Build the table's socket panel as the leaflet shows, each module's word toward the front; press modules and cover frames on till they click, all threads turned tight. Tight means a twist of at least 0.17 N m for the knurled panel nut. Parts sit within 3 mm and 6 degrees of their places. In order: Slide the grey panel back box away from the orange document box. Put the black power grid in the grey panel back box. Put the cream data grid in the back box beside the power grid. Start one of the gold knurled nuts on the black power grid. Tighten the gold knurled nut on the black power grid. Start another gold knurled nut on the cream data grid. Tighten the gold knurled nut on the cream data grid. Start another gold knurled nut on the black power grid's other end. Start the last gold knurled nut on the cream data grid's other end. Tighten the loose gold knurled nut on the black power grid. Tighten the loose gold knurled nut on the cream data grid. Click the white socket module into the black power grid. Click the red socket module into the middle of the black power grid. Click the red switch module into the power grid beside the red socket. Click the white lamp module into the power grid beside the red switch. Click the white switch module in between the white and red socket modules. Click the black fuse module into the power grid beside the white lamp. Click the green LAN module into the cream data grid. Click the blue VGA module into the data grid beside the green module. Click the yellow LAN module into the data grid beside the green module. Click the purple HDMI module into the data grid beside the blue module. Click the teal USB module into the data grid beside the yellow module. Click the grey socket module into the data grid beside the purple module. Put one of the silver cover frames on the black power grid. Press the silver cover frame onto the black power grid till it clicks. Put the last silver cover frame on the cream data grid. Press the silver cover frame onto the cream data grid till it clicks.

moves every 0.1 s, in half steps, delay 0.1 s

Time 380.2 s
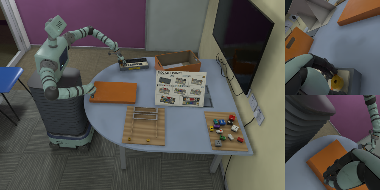C543 R402824589500600500491500600000t513535604i520541605m505541605e356752522 L451841729499600501410499544037t513486604i521436605m505436605e371772775

L500496500500396496500t500494500i499505500m500505500
L500496500502392496500
L500494498502402498500i500505500m500505500
L498494498502424498500t500496500i500505500m500505500
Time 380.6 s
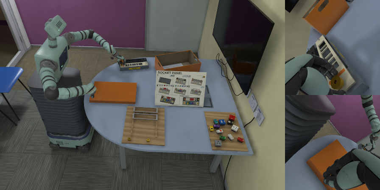C543 R402824590500600500491500600000t513535604i520541605m505541605e356752522 L451841730500600499405499469030t513482604i520439605m505439605e373782771

L498496500504450498500t500496500i500505500m500505500
L498496500504480500500t500496500i500505500m500505500
L498496500502500500500t500501500i500505500m500505500
L498496500500506500500t500501500i500505500m500505500
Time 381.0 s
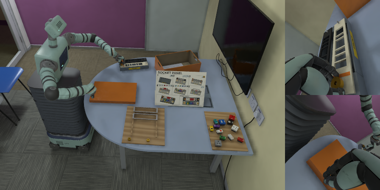C543 R402824589500600500491500600000t513535604i520541605m505541605e356752522 L452841729500600500424500435021t513478605i520445605m505445605e378787765

L498496500500514500500t500496499i500501499m500501499
L496496498502530500500t501488497i499504498m500504497
L496498498502550500500t502481494i499507497m500507496
L498496500500572500500t501484496
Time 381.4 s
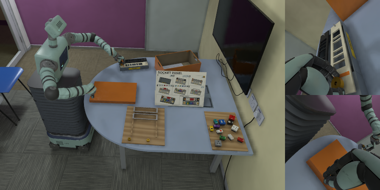C543 R402824590500600500491500600000t513535604i520541605m505541605e356752522 L451841729500600501414500449018t513477604i520447605m505446605e375785769

L498496500498586500500t501484495i499508498m499509497
L496496500498590500500t500483495m499510496
L496496500500592500500
L496498500500592500500t500484495
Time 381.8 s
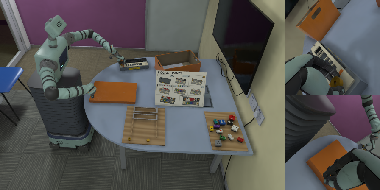C543 R402824590500600500491500600000t513535604i520541605m505541605e356752522 L451841729500600500400500502016t514475604i520448605m505446605e371779774

L498496502500592500500
L500496504500590500500
L500496502498590500500
L498496500498592500500
